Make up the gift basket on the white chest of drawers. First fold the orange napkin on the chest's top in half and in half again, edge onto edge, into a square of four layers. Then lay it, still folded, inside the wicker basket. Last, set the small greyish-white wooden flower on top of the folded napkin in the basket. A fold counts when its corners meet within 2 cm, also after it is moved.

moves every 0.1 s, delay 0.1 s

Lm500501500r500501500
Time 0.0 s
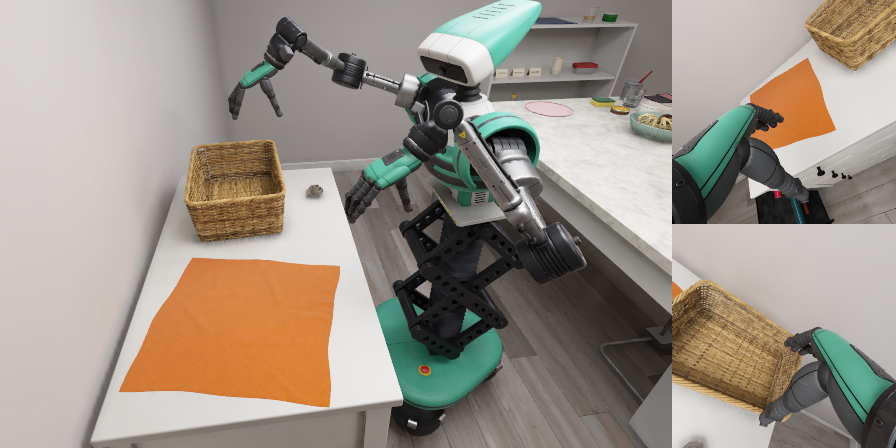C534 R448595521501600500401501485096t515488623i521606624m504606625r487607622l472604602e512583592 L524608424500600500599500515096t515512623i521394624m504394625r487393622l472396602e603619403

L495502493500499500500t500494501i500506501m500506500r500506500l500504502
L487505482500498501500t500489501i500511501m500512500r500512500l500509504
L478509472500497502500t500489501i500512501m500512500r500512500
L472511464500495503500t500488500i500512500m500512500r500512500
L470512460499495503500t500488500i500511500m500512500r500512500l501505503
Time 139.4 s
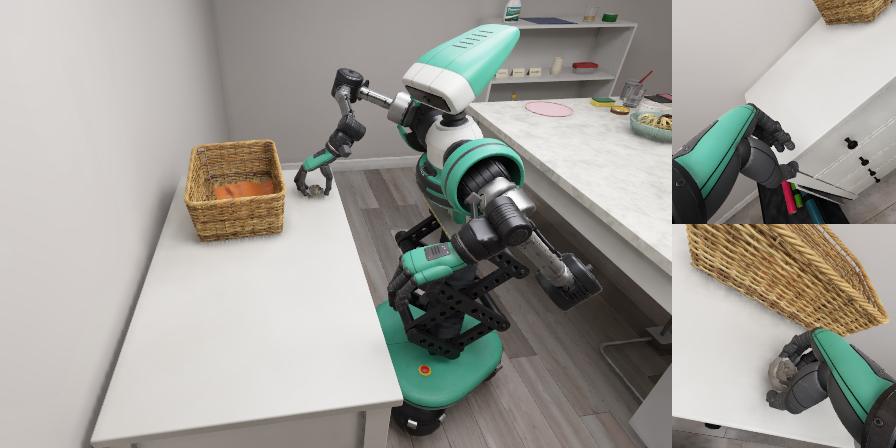C534 R486654522500600500400500500050t516514624i521575626m504583625r487575622l472589609e511599609 L536633388486599500599514499017t515479624i522450625m504443625r488426622l472425609e623644411

Ri501496499
Ri500497500
Ri499500500
R500496501
R500489501i500501500
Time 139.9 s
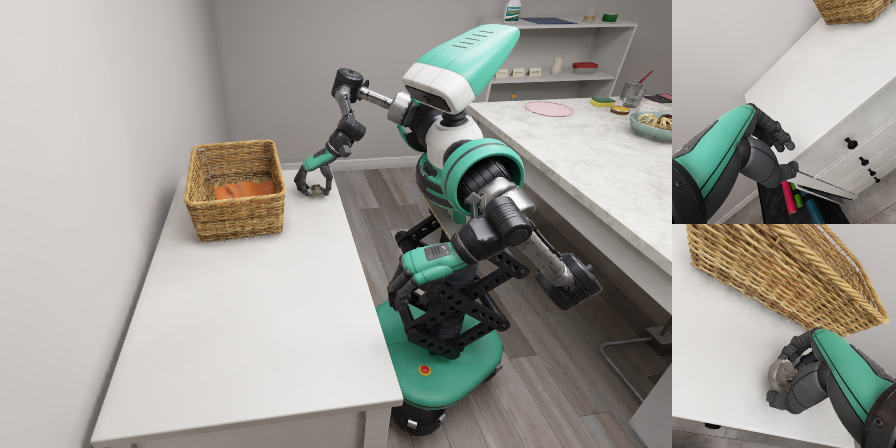C534 R486654522500600500400500500047t516514624i521571625m504583625r487573622l472589609e511599609 L536633388486599500599514499017t515479624i522450625m504443625r488426622l472425609e623644411

R500484500t500502500
R500482500
R500486500
hold
hold
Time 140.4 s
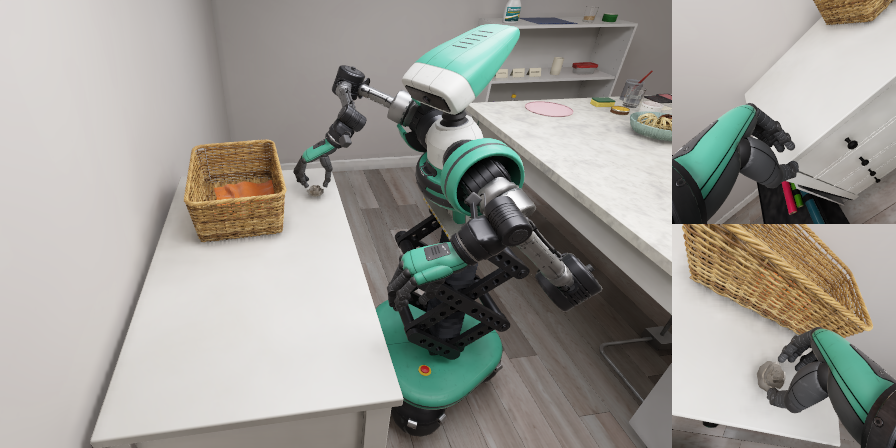C534 R486647522500600500400500500045t516517624i521572625m504583625r487573622l472589609e512597609 L536633388486599500599514499017t515479624i522450625m504443625r488426622l472425609e623644411

hold
Rt499493500i500511500r500511500l500497500
Rt499489500i500515500m500505500r501514500l501500500
Rt499491500r500513500l501500500
Rr500506500
Rm500501500
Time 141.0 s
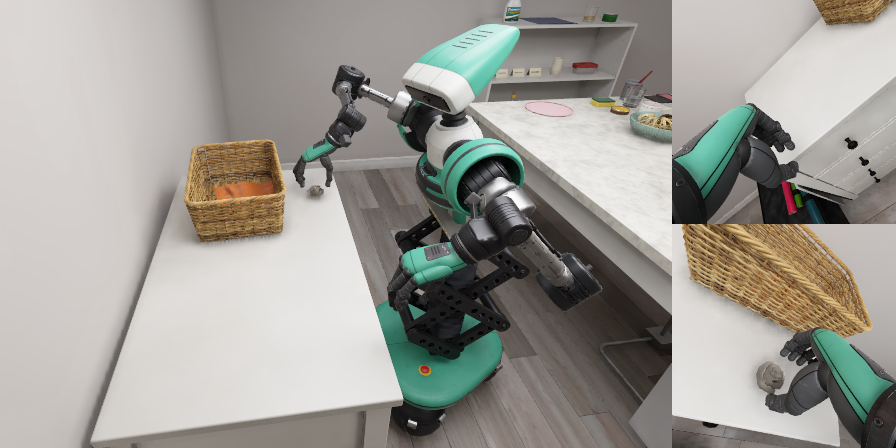C534 R486647522500600500400500500063t515508624i521585625m504587625r488586622l473588609e512597609 L536633388486599500599514499017t515479624i522450625m504443625r488426622l472425609e623644411

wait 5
R500501499
R501503496
R501507495
R501510496
R501511499
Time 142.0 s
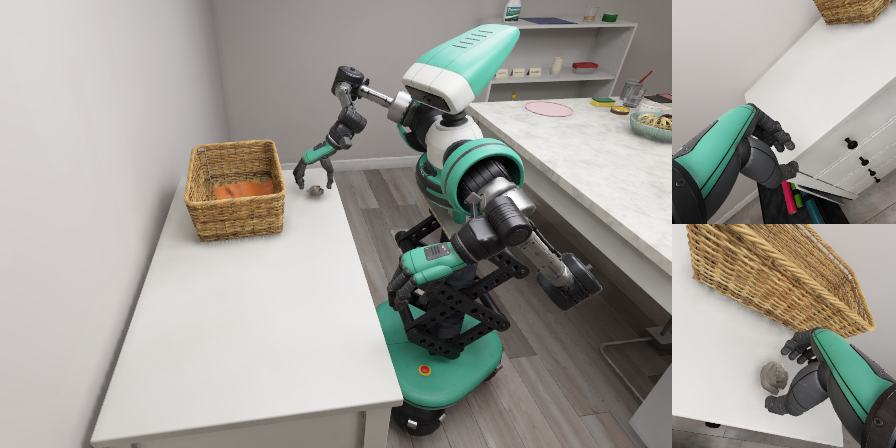C534 R486649521500600500400500500065t515507624i521587625m504587625r487588622l473588609e511597607 L536633388486599500599514499017t515479624i522450625m504443625r488426622l472425609e623644411

R501511500
R500509500
hold
hold
hold
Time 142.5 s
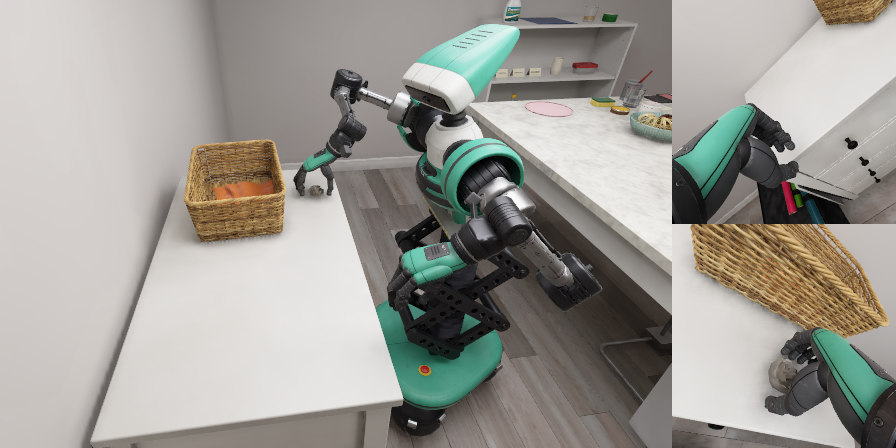C534 R486654521500600500400500500065t515506624i521587625m504587625r487588622l473588609e510599607 L536633388486599500599514499017t515479624i522450625m504443625r488426622l472425609e623644411

hold
Rt501508500i500496500m500496500r500495500
Rt501510500
Rt501509500i500496500r500495500
Rt501508500i500497500m500497500r500495500
Ri500497500m500497500r500495500
Rm500497500r500496500
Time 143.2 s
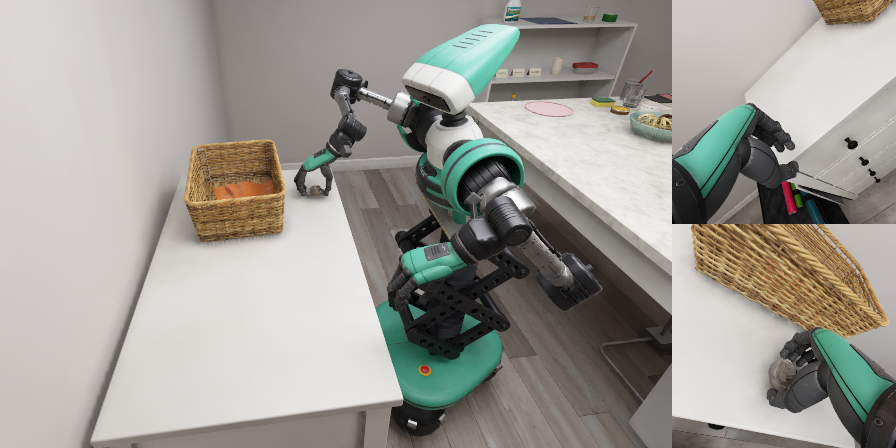C534 R486654521500600500400500500050t516517625i521582625m504583625r487581622l473588609e510599607 L536633388486599500599514499017t515479624i522450625m504443625r488426622l472425609e623644411

Ri500497500m500497500r500496500
Rm500497500r500496500
Ri500498500m500497500r500496500
Ri500498500m500497500
Ri500498500m500497500
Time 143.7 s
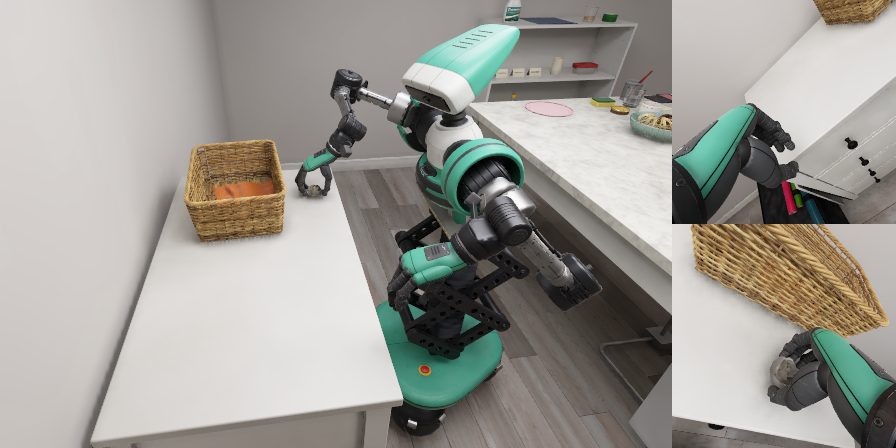C534 R486654521500600500400500500043t517520625i521578625m504579625r487575622l473588609e510599607 L536633388486599500599514499017t515479624i522450625m504443625r488426622l472425609e623644411

Ri500498500m500497500
Ri500498500m500497500
Ri500498500m500497500
R500497500i500498500
R500493500i500498500e501495500
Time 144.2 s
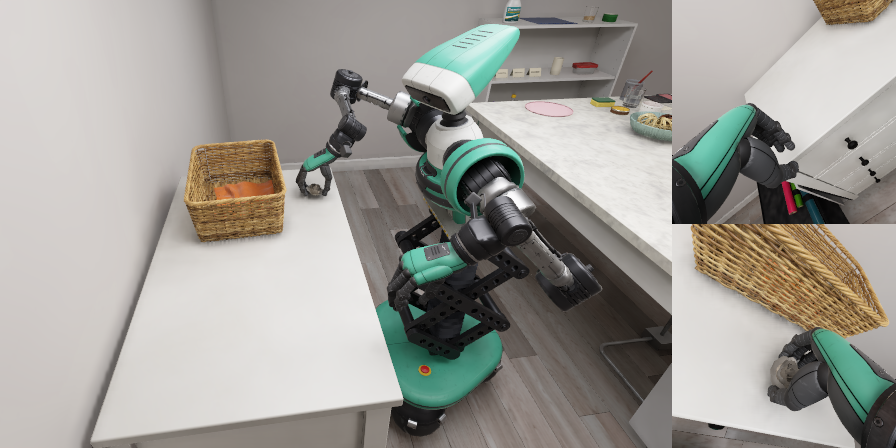C534 R486654521500600500400500500039t517520625i521575625m504574625r487574622l473588609e510599607 L536633388486599500599514499017t515479624i522450625m504443625r488426622l472425609e623644411

R500487501i500498500e504490501
R500483501i500498500e503492500
R500482500i500498500e502495501
R500482500e503492500
R501489500e501497500
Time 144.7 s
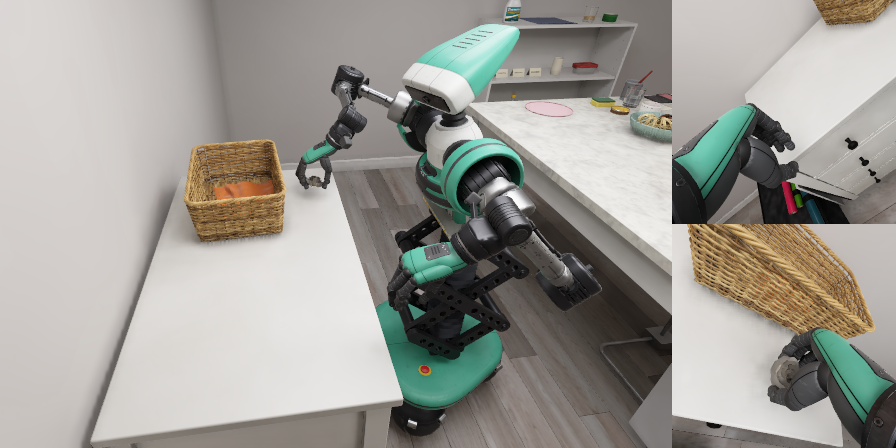C534 R486646521500600500400500500037t517520625i521572625m504573625r487574622l473588609e511596607 L536632388486599500599514499017t515479624i522450625m504443625r488426622l472425609e623644411

R500494500e501497499
Re500500500
hold
R500499500
R500488500
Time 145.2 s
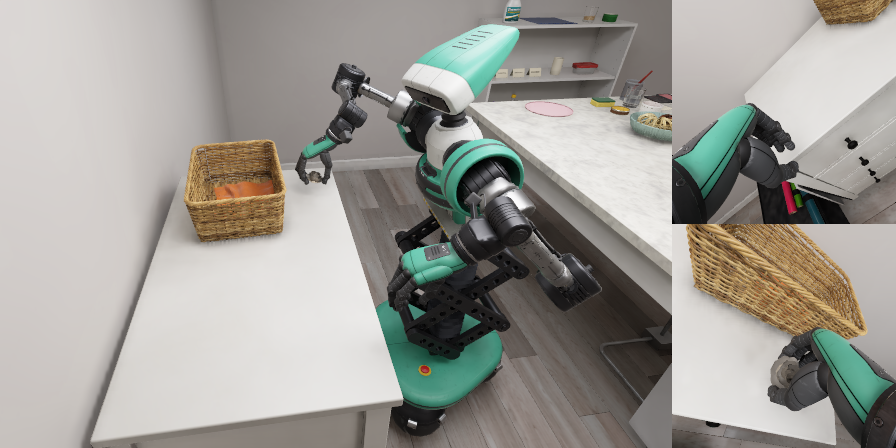C534 R486644521500600500400500500037t517520625i521572625m504573625r487574622l473588609e512595607 L536633388486599500599514499017t515479624i522450625m504443625r488426622l472425609e623644411

R500474500
R501463500
R500458500e507483499
R496457499e507482496
R490458497
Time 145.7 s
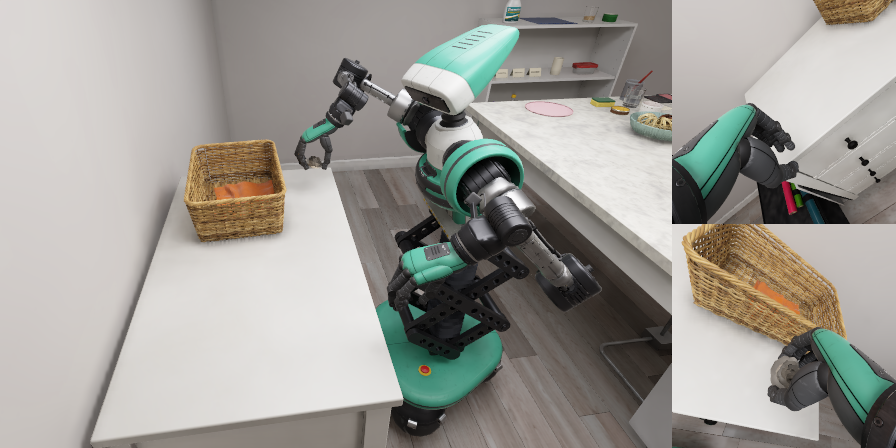C534 R486629521500600500400500500037t517520625i521572625m504573625r487574622l473588609e514590607 L536633388486599500599514499017t515479624i522450625m504443625r488426622l472425609e623644411

R478468494
R467479490500501500500
R460490488
R458497487e494500478
R457500487500501501500e494501476
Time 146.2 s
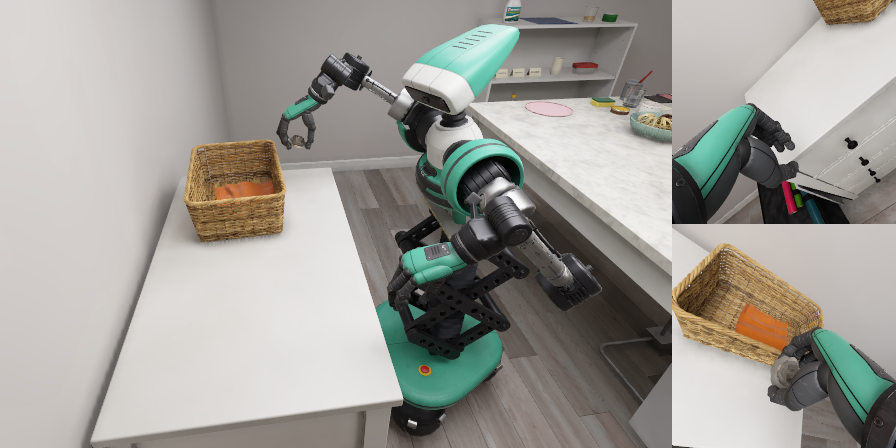C534 R473614516500600500400500501037t517520625i521572625m504573625r487574622l473588609e513586599 L536633388486599500599514499017t515479624i522450625m504443625r488426622l472425609e623644411

R457500487e494503474
R457502487500501501500e494505472
R457503487e494506468
R461509488500501501500e496509473
R467520491e495513479
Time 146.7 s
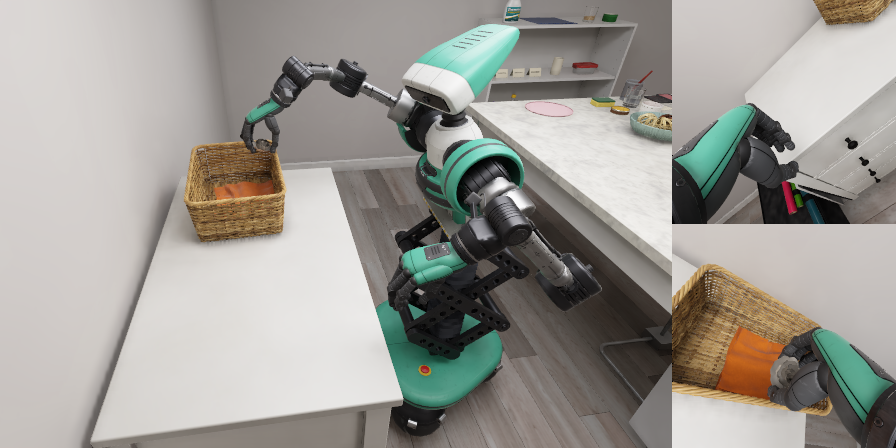C534 R450614509501600501400501502037t517520625i521572625m504573625r487574622l473588609e511587583 L536633388486599500599514499017t515479624i522450625m504443625r488426622l472425609e623644411

R479530494499501501500e493516490
R491538497e493517503
R497541500e494515509
R500539500
R501536500
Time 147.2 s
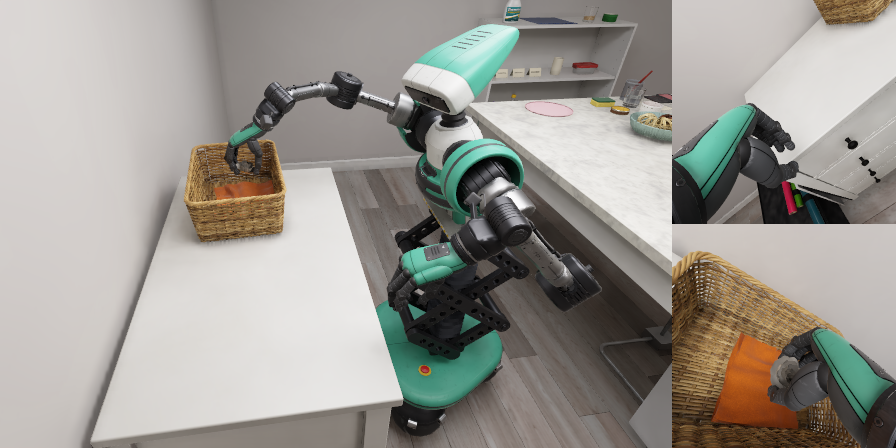C534 R440631506500600500400500504037t517520625i521572625m504573625r487574622l473588609e507595579 L536633388486599500599514499017t515479624i522450625m504443625r488426622l472425609e623644411

R500532500
R500526500
R500521500
R500518500
R500516500
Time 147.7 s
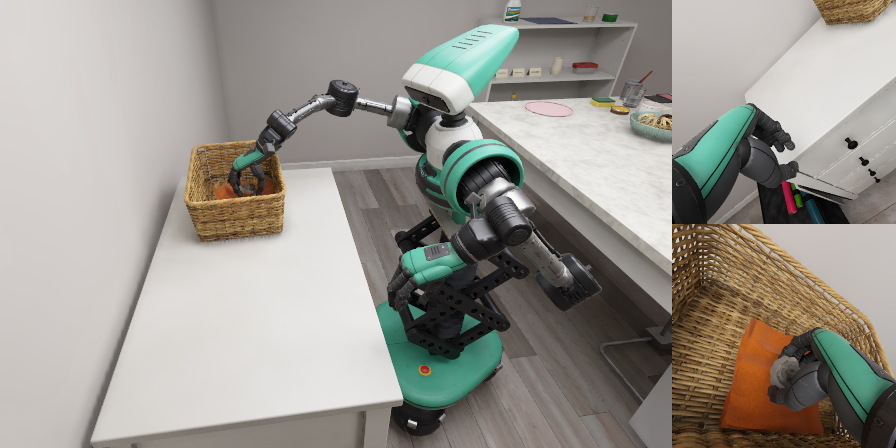C534 R440647506500600500400500504037t517520625i521572625m504573625r487574622l473588609e505602582 L536633388486599500599514499017t515479624i522450625m504443625r488426622l472425609e623644411

R501511500
hold
hold
hold
hold
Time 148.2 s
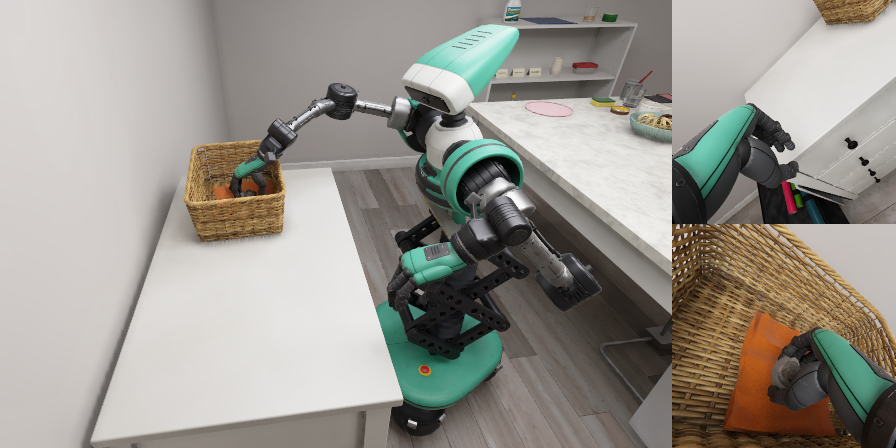C534 R440652506500600500400500504037t517520625i521572625m504573625r487574622l473588609e505604582 L536633388486599500599514499017t515479624i522450625m504443625r488426622l472425609e623644411

Rt498495500i500506500m500505500r500505500l499494500
Rt498490500i500512500m500510500r500510500l500498500
Rt499486500i500515500m500514500r500513500l500504500
Rr500510500
hold
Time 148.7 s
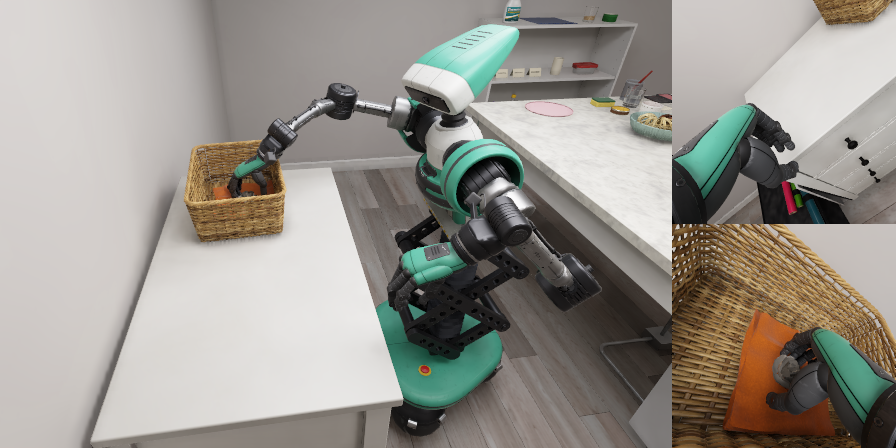C534 R440652506500600500400500504060t515509625i521585625m504585625r487585622l472589609e505604582 L536633388486599500599514499017t515479624i522450625m504443625r488426622l472425609e623644411

hold
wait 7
R500498501
R500497501e501494499
R500497500e501495499
hold
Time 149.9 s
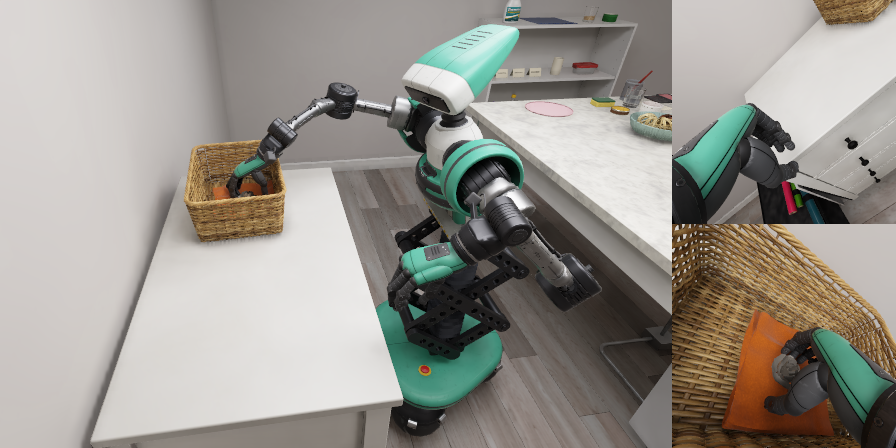C534 R440651506500600500400500504067t515506625i521588625m504588625r487588622l473590609e505603582 L536633388486599500599514499017t515479624i522450625m504443625r488426622l472425609e623644411

hold
hold
R497497501
R495493501
R496488500
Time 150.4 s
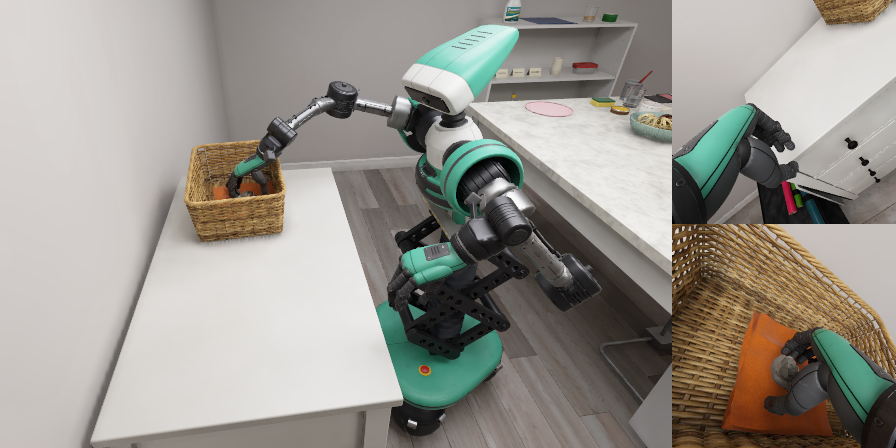C534 R439650506500600500400500504067t515506625i521588625m504588625r487588622l473590609e505603582 L536633388486599500599514499017t515479624i522450625m504443625r488426622l472425609e623644411

R498483500
R500476500
R502471500
R504467501
R505465502
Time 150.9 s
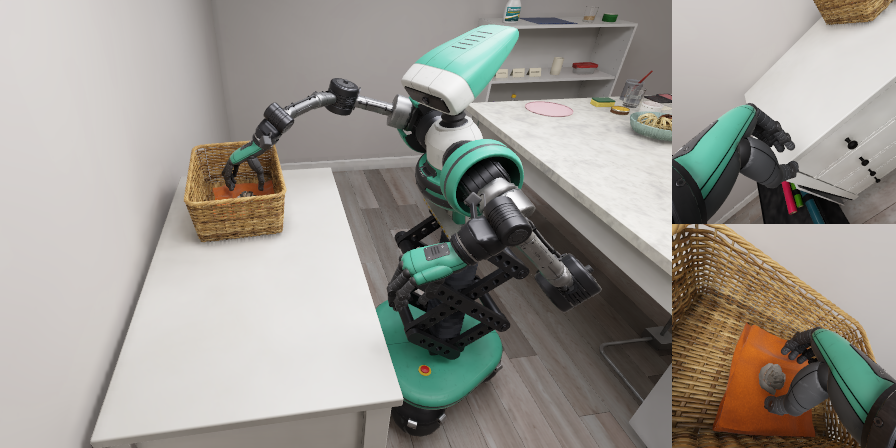C534 R438640506500600500400500504067t515506625i521588625m504588625r487588622l473590609e506599580 L536633388486599500599514499017t515479624i522450625m504443625r488426622l472425609e623644411

R508460503e507481500
R511456504e508479500
R512454505e509479500
R512457506
R511462505
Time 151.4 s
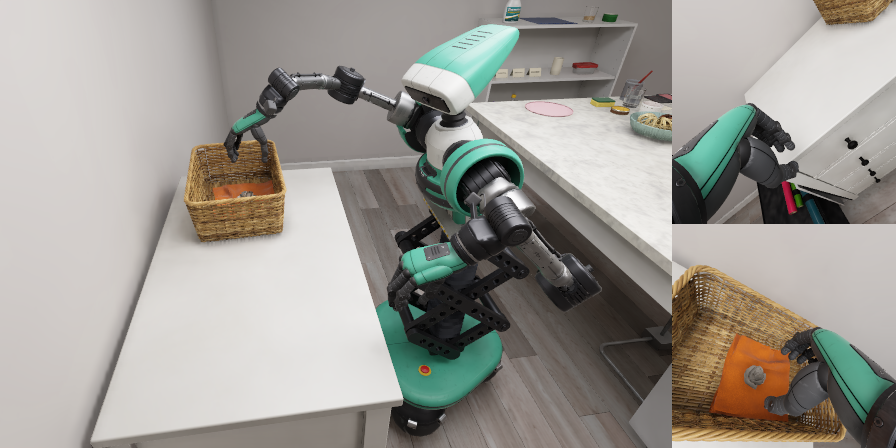C534 R443618508500600500400500504067t515506625i521588625m504588625r487588622l473590609e510590580 L536633388486599500599514499017t515479624i522450625m504443625r488426622l472425609e623644411

R508472504
R504485502
hold
hold
hold
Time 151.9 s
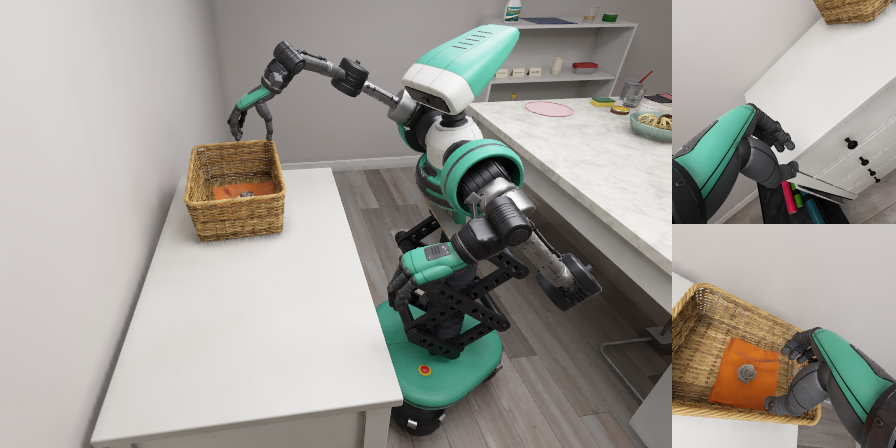C534 R447605509500600500400500504067t515506625i521588625m504588625r487588622l473590609e512585580 L536633388486599500599514499017t515479624i522450625m504443625r488426622l472425609e623644411

hold
hold
hold
hold
hold
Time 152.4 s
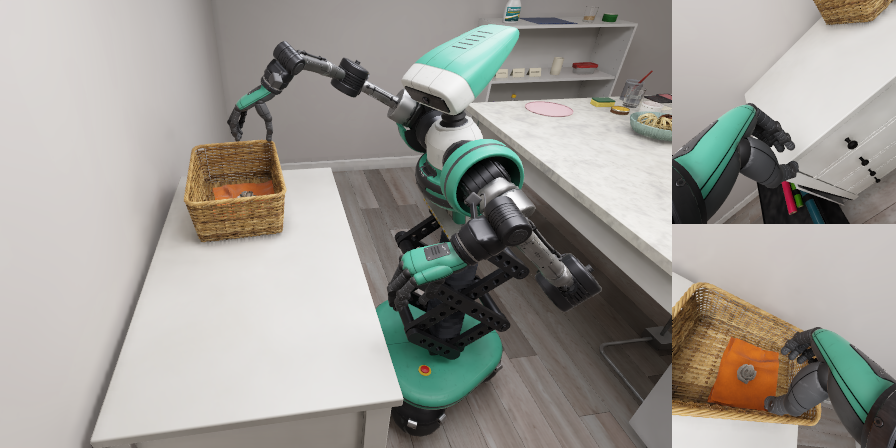C534 R447605509500600500400500504067t515506625i521588625m504588625r487588622l473590609e512585580 L536633388486599500599514499017t515479624i522450625m504443625r488426622l472425609e623644411

hold
hold
hold
hold
hold
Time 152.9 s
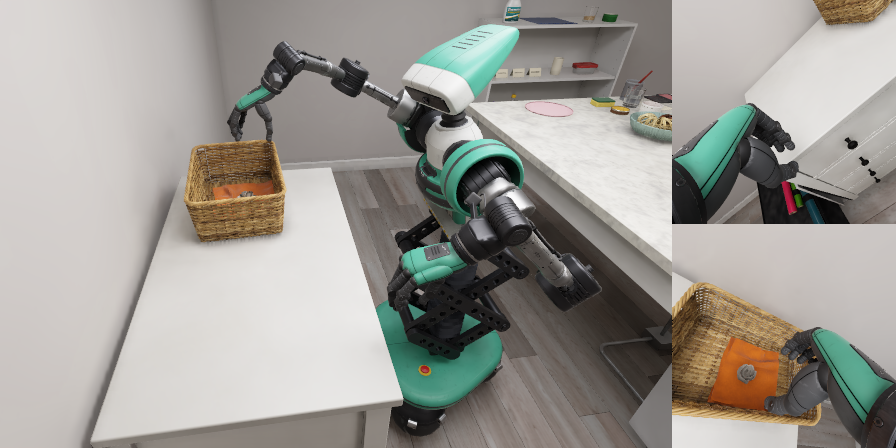C534 R446605509500600500400500504067t515506625i521588625m504588625r487588622l473590609e512585580 L536633388486599500599514499017t515479624i522450625m504443625r488426622l472425609e623644411

done
